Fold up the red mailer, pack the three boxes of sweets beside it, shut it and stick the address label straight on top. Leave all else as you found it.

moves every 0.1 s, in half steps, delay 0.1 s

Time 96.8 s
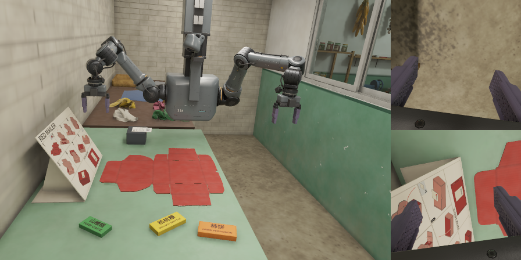C519 R384600580500600500599500514094e384527656 L611594565500600500599500514094e566528628

hold
R500496500 L500496500
R500488500e500488500 L500488500e500488500
R500476500e500474500 L500476500e499474499
R500464500e497464500 L500464500e499464499
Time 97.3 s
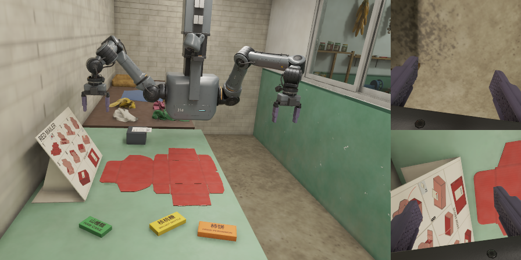C519 R384598580500600500599500514094e384526656 L611592565500600500599500514094e566527628

R500456500e500458500 L500456500e503458500
R500448500e506452500 L500448500e507454505
R500450500e506454500 L500450500e507456505
R500460500e500460500 L500460500e501460501
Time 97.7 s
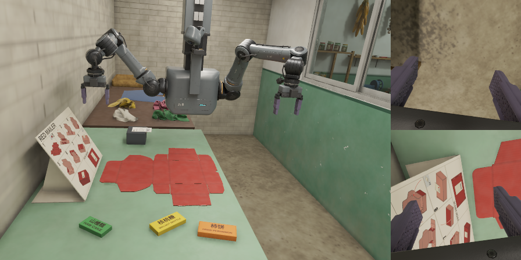C519 R384588580500600500599500514094e385517656 L611582565500600500599500514094e567518628

R500462500e499462499 L500462500e499462499
R500460500e500460500 L500460500e500460500
R500458500e500458500 L500458500e500460500
R500460500e500458500 L500460500e500460500
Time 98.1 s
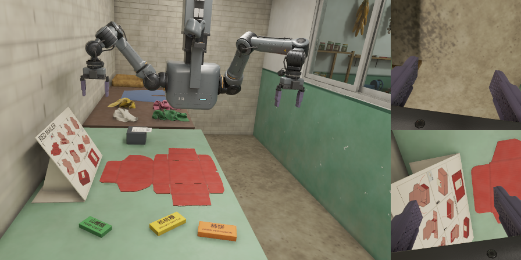C519 R384579580500600500599500514094e385508656 L611573565500600500599500514094e567509629

R500460500e500460500 L499460499e500460500
R500464500e499462499 L500462500e499462499
R500460500e500460500 L500460500e500460500
R500460500e500460500 L500462500e500460500
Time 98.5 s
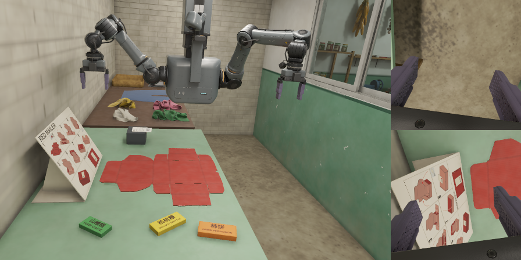C519 R384570580500600500599500514094e385499656 L611564565500600500599500514094e567500629

R500462500e499462499 L500462500e499460499
R500462500e499460499 L500460500e500460500
R500460500e500458500 L500460500e500458500
R500464500e497462500 L500466500e495460497
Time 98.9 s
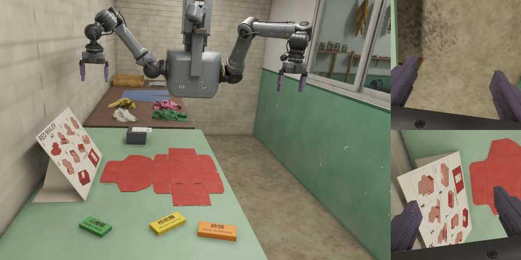C519 R384561580500600500599500514094e385490656 L611555565500600500599500514094e567491629

R500476500e493470498 L500476500e492468494
R500488500 L500488500e496484496
hold
hold
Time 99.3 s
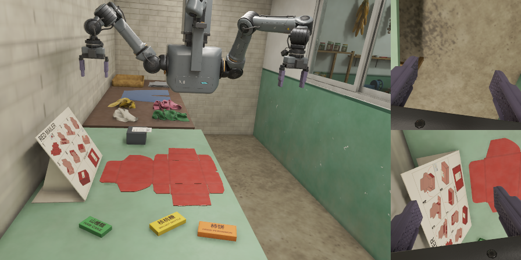C519 R384557580500600500599500514094e384484656 L611551565500600500599500514094e566484628

hold
hold
hold
B500502498
B500505492
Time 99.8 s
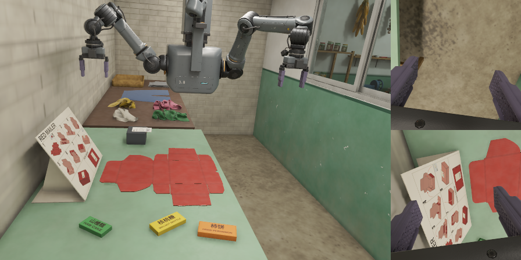C519 R384557580500600500599500514094e384484656 L611551565500600500599500514094e566484628

B501510485
B501515477
B501519470
B501523464
